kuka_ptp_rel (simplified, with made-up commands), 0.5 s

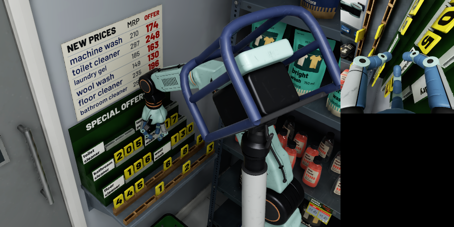R joints -1 17 95 -2 60 3, 485 -1 1028, 0 -2 -100, 100 -3 0, 26, tips 0 -21 147, 18 10 146, -18 11 147. Torso joints 257. Base. Camera -254 697 1954, 54 -56 -63, -73 -69 0

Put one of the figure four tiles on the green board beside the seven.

PTP_REL {A1 -13.61, A2 -0.24, A3 5.38, A4 -1.77, A5 -4.22, A6 14.08}
GRIP(25.9)
